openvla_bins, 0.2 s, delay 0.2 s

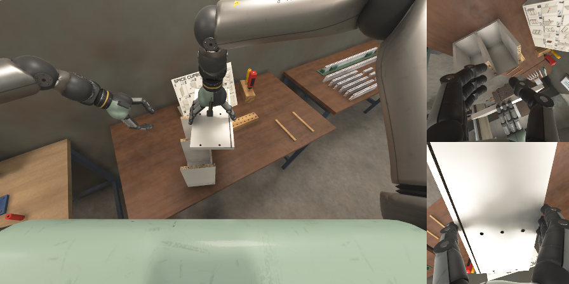R -5 -93 591, -2 52 86, -100 -1 -1, 126, tips 0 -82 141, 23 79 143, 0 80 144, -23 80 143. L -258 -95 620, 57 26 78, 23 -96 15, 40, tips 0 29 145, 23 -28 147, 0 -28 147, -23 -28 146. Base. Head 0 57. Camera 857, 0 -54 -84

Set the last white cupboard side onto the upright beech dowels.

128 128 128 128 128 128 254 128 128 128 128 128 128 128 128 128 128 128 128 146 118 128 157 167 139 80 128 128 128 128 128 128 128 128 128 128 128 128 128 128 128 128 128
